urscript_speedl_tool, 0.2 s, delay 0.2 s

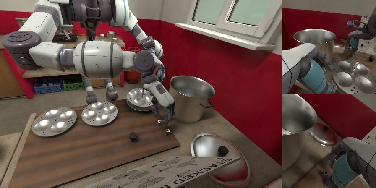R 124 414 419, 3 100 -2, 65 -4 -76, 30, tips 21 33 153, 34 83 155, 9 83 155. L 89 370 664, -27 80 -53, -84 7 54, 38, tips 22 -29 154, 33 -87 155, 9 -87 155. Base. Camera 480, 5 58 81, 100 -8 0

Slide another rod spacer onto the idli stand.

speedl(in_tool([-0.005, -0.004, 0.051, 0.00, 0.00, 0.00]), a=5) # right
rq_move(215) # right
set_thumb([0.006, 0.038, -0.007]) # right
set_index([-0.005, -0.019, -0.003]) # right
set_middle([0.000, -0.016, -0.008]) # right
speedl(in_tool([0.000, 0.000, 0.000, 0.00, 0.00, 0.00]), a=5) # left
rq_move(175) # left
set_thumb([0.000, 0.000, 0.000]) # left
set_index([0.000, 0.000, 0.000]) # left
set_middle([0.000, 0.000, 0.000]) # left
set_base([0.000, 0.000, 0.00])
